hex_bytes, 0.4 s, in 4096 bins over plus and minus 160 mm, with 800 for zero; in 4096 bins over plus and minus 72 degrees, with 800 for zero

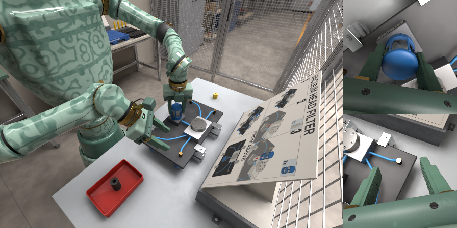R -15 388 307, 70 71 -1, -1 -1 -100, 60. L 27 445 503, 0 100 0, 99 0 13, 46. Camera 568, 1 68 73, 100 -1 0

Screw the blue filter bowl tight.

8007FF8008008008007368017FE80180780C99CB09
